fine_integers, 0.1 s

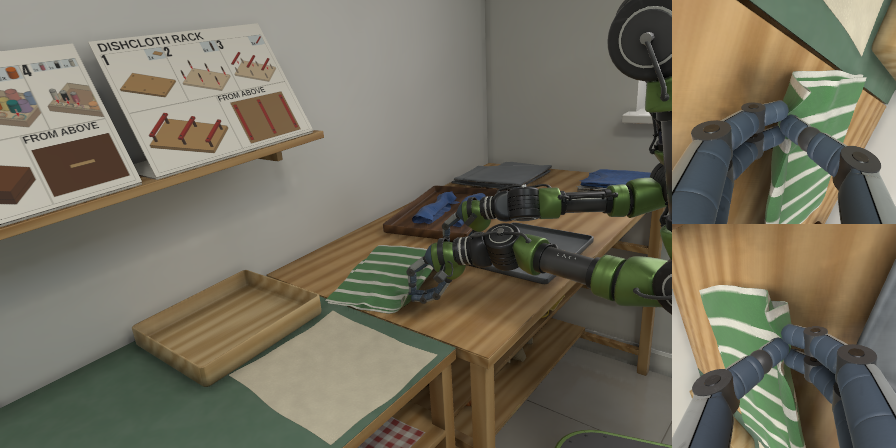R 522 -159 47, 64 -4 -77, -77 5 -64, 0, tips 0 -5 146, 12 7 147, -12 6 148. L 521 124 47, 64 3 -77, 77 4 64, 0, tips 0 6 144, 12 -5 147, -12 -6 146. Base. Camera 140 1135 635, 46 -82 -35, -89 -45 -12
52202,-15902,4680,-17654,18854,-6847,0,0,-484,14606,1152,663,14737,-1152,626,14789,52120,12400,4661,17772,18671,6773,0,0,574,14442,1152,-543,14661,-1152,-558,14638,0,0,0

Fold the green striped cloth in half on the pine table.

51686,-15982,4278,-17519,18786,-6999,0,0,1376,13616,1151,-822,14009,-1152,-961,14041,51654,12328,4146,17688,18658,6813,0,0,-940,13672,1152,705,14099,-1151,722,14113,-3,7,-2
